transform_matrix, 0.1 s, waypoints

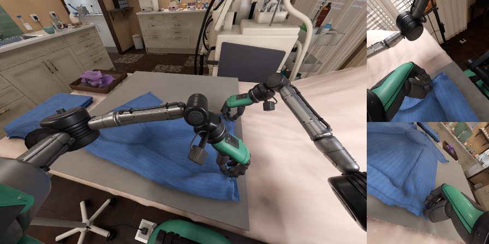R 613 -61 799, 1 4 -100, 15 99 4, 6, tips 15 37 123, 21 59 125, 4 59 125, -13 54 122, -27 56 109. L 339 -48 844, -15 0 -99, -2 100 1, 0, tips 15 -42 123, 21 -57 125, 4 -57 125, -13 -53 121, -28 -55 109. Base. Head 15 35. Camera 178 23 1215, 65 21 -73, 25 -97 -6
right matrix: -0.989 0.147 0.006 0.613 0.148 0.988 0.042 -0.061 0.000 0.042 -0.999 0.799; gripper: 0.006; thumb: 0.015 0.037 0.123; index: 0.021 0.059 0.125; middle: 0.004 0.059 0.125; ring: -0.013 0.054 0.122; little: -0.027 0.056 0.109
left matrix: -0.989 -0.020 -0.147 0.339 -0.021 1.000 0.003 -0.048 0.146 0.006 -0.989 0.844; gripper: 0.000; thumb: 0.015 -0.042 0.123; index: 0.021 -0.057 0.125; middle: 0.004 -0.057 0.125; ring: -0.013 -0.053 0.121; little: -0.028 -0.055 0.109
base: 0.000 0.000 0.000
head: 0.263 0.611

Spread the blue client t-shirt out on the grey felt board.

right matrix: -0.989 0.148 0.001 0.613 0.148 0.988 0.040 -0.062 0.005 0.040 -0.999 0.795; gripper: 0.010; thumb: 0.015 0.034 0.124; middle: 0.004 0.059 0.124; ring: -0.013 0.056 0.122
left matrix: -0.987 -0.021 -0.160 0.353 -0.022 1.000 0.004 -0.049 0.160 0.007 -0.987 0.833; thumb: 0.016 -0.046 0.121; index: 0.021 -0.054 0.124; middle: 0.004 -0.056 0.124
base: 0.001 0.000 0.000
head: 0.263 0.622
